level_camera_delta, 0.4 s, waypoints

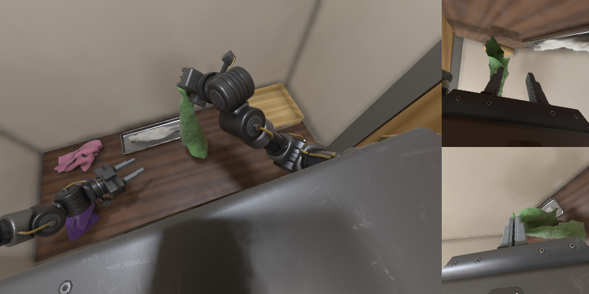R -99 407 409, -57 54 62, 74 67 10, 2. L -313 670 265, 65 35 68, -72 0 69, 45. Base. Camera 819, 0 89 46, 100 0 0

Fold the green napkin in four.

R499500497518480477501 L500500500
